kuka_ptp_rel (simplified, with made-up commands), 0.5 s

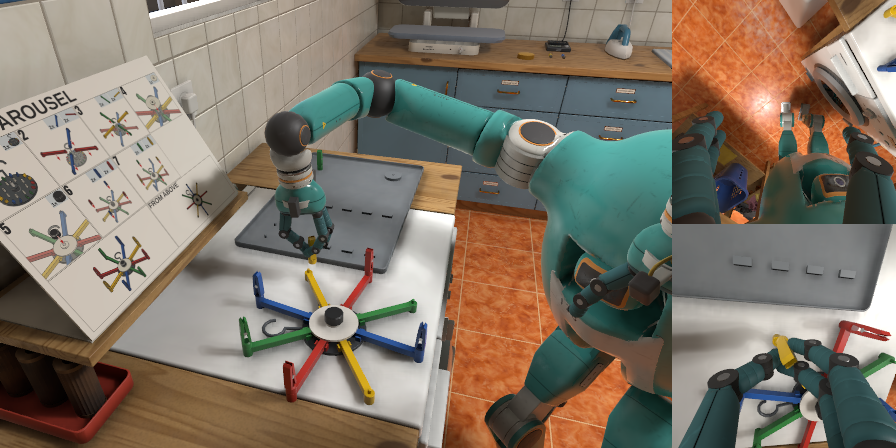R joints 106 92 -72 98 -73 96 73, 481 -376 76, -12 2 -99, -75 66 11, 0, tips 0 -8 144, 12 11 147, -12 -2 142. L joints 118 64 -43 124 -58 112 6, 346 136 206, 0 0 -100, 0 -100 0, 126, tips 0 75 145, 12 -74 147, -12 -74 147. Torso joints 381. Base. Camera 807 272 589, -43 -73 -54, -86 51 -1

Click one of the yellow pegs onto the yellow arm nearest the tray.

R: PTP_REL {A1 0.23, A2 -1.04, A3 0.19, A4 -0.04, A5 0.01, A6 0.39, A7 0.59}
L: PTP_REL {A1 -0.03, A2 0.02, A3 0.00, A4 -0.02, A5 -0.02, A6 0.00, A7 -0.06}
